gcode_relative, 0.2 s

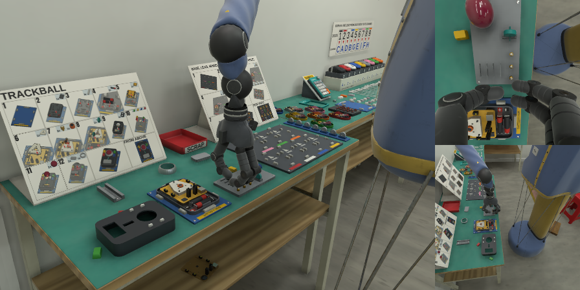R 492 -47 35, 0 0 -100, -93 37 0, 12, tips 0 -18 159, 15 17 161, -15 17 160. Camera 165 733 483, 40 -83 -38, -90 -44 3

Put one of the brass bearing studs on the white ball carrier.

G91 G1 X-7.6 Y-4.2 Z-10.5 A0.1 B-0.1 C4.5 S11.8
